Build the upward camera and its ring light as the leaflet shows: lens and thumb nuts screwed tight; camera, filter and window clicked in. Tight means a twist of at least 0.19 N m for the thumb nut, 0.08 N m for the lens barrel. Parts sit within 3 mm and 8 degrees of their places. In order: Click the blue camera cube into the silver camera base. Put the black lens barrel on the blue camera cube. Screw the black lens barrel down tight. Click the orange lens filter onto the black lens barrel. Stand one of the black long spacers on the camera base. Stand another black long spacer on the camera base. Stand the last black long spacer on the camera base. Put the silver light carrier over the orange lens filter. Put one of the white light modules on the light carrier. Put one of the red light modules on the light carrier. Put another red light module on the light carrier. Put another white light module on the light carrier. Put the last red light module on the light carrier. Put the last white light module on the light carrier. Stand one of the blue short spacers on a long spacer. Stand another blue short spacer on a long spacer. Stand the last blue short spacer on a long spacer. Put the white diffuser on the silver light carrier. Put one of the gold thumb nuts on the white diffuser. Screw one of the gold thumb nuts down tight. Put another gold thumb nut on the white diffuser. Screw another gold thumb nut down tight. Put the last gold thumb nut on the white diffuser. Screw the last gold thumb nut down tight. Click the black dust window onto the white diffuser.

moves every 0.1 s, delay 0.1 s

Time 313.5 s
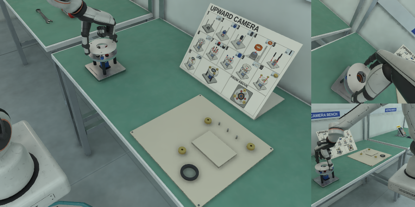C542 R441650503501600500575500566082t521496677i521636678m509564589r485561580l469560572e404535389

R500500499
R500499499
hold
hold
R500502499
R500505499
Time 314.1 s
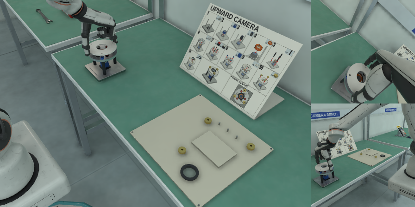C542 R441651503501600500575499566082t521496677i521636678m509564589r485561580l469560572e404536390

R500506498
R500504498
R500501499
hold
hold
R500499499500501500500t500510501i501490501
